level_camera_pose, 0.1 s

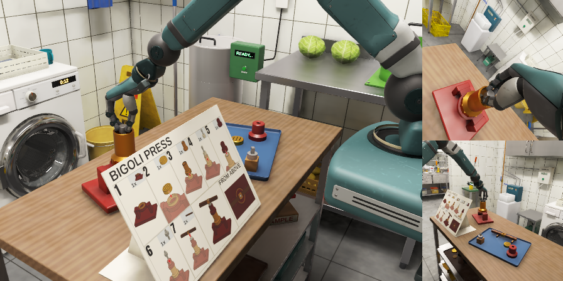R -215 422 935, -1 100 0, -93 -1 36, 14, tips 16 32 124, 22 60 125, 4 61 125. Base. Camera 617, 1 44 90, 100 -3 0
R446606484499600500407499536014t500500500i500500500m500500500 B500500500

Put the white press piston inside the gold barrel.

R446605484499600500407499536000t501504499i499496499m500498500
